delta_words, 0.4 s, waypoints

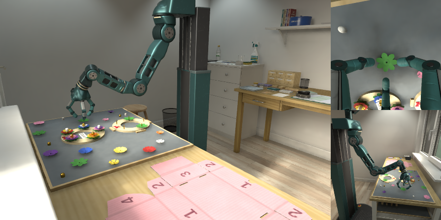R -431 376 1176, 0 100 0, 100 0 -6, 57, tips 0 -37 143, 32 18 142, -32 18 143. Base. Camera 416, 0 28 96, 100 0 0

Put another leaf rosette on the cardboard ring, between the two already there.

R down 19 away 1 ccw 1 open 1t500500500i500501501m500499500 B500500500
